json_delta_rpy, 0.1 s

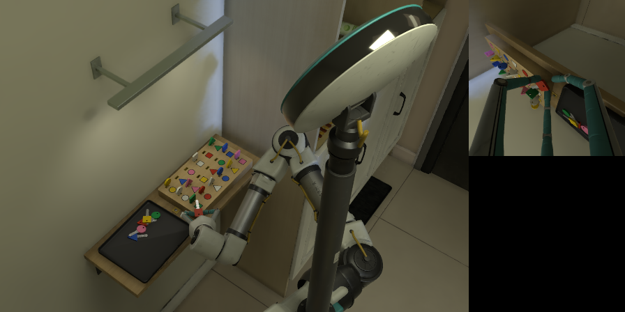R 560 -68 32, 66 -39 -64, 16 91 -38, 28, tips 0 -21 200, 16 9 199, -18 12 199. Base. Camera -318 538 1514, 51 -43 -74, -62 -78 3

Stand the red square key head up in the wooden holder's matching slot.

{"arm": {"position": {"x": -1.5, "y": -4.1, "z": 17.5}, "rotation": {"roll": 0.3, "pitch": -0.2, "yaw": 0.0}, "grip": 0.14}}
